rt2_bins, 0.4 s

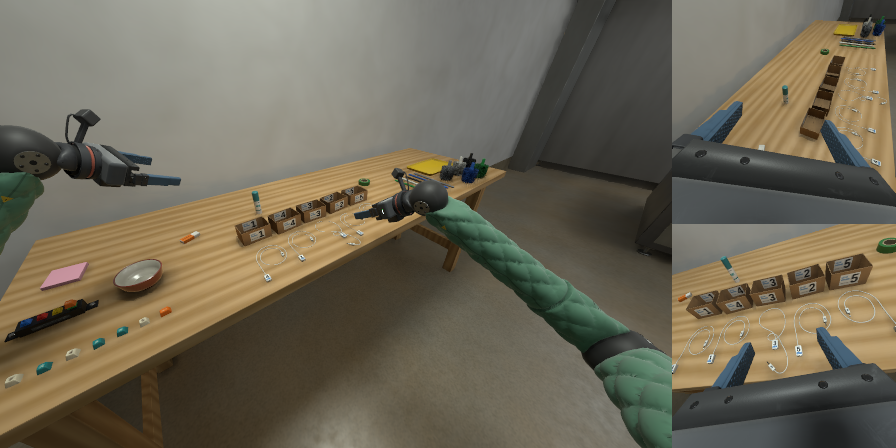R 782 -10 119, 55 66 -52, 76 -65 -3, 87. L 634 524 279, 87 -26 -42, -39 -88 -27, 110. Camera 148 14 470, 84 11 -54, 13 -99 0

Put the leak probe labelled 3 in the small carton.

0 130 168 102 117 131 114 127 128 128 128 128 128 128 0
